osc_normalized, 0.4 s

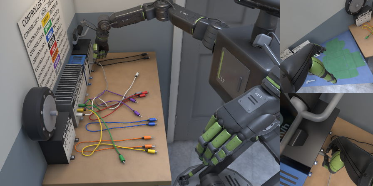R 521 -575 921, 41 44 -80, -17 -82 -55, 3, tips 16 34 106, 19 59 108, 7 45 63, -10 43 55, -22 42 51. L 330 332 1232, 0 0 -100, -100 0 0, 96, tips 15 12 123, 21 -106 124, 4 -106 125, -13 -107 122, -28 -104 102. Base. Camera 579 612 1634, -19 -76 -63, -96 26 -2

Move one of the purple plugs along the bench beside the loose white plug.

[-0.233, 0.450, 0.152, -0.136, 0.019, -0.224, 0.87, 0.007, -0.003, 0.000, -0.006, 0.011, -0.001, 0.000, -0.010, 0.051, 0.004, -0.015, 0.041, 0.003, -0.014, 0.040, -0.014, -0.001, 0.004, 0.000, 0.000, 0.000, -1.00, 0.000, 0.000, 0.000, 0.000, 0.000, 0.000, 0.000, 0.000, 0.000, 0.000, 0.000, 0.000, 0.000, 0.000, 0.000, 0.000, 0.000, 0.000]
